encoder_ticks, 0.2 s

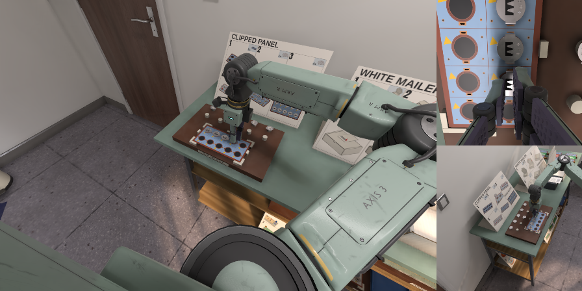R joints 43 107 -86 115 -73 87 -9, 645 122 61, 0 0 -100, 99 -16 0, 8. Torso joints 592. Base. Camera 228 27 517, 60 23 -77, 35 -94 0
2539,3262,1073,3354,1217,3037,1946,8,592,0,0,2048

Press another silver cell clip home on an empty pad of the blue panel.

2539,3262,1073,3354,1217,3037,1946,9,592,0,0,2048
